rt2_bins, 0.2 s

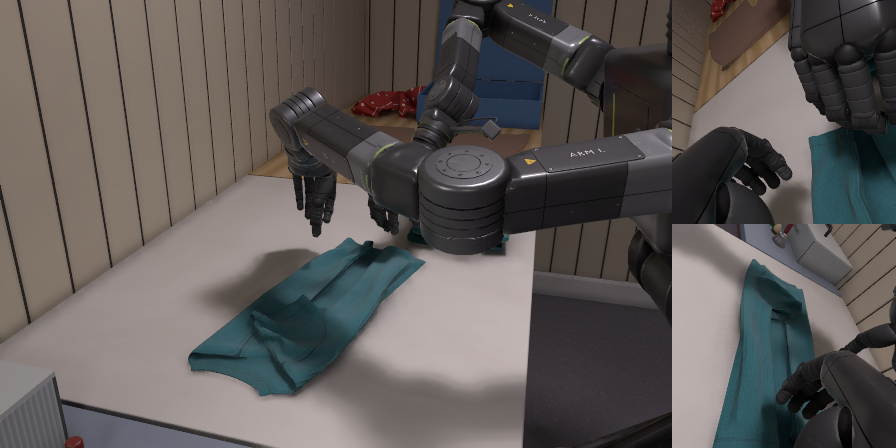R 426 -51 76, 7 4 -100, 68 73 7, 44, tips 15 18 124, 21 77 125, 4 77 125, -12 77 121, -28 79 109. L 567 -26 84, 6 2 -100, 7 100 2, 45, tips 15 -17 125, 21 -77 126, 4 -77 126, -12 -77 122, -27 -79 109. Base. Camera 437 944 479, 10 -92 -38, -99 -10 -1

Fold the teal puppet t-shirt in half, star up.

0 126 130 127 129 129 149 138 128 128 128 128 128 128 128 128 128 128 128 128 128 128 128 117 113 123 131 132 107 135 128 128 128 128 128 128 128 128 128 128 128 128 128 128 128 128 128 128
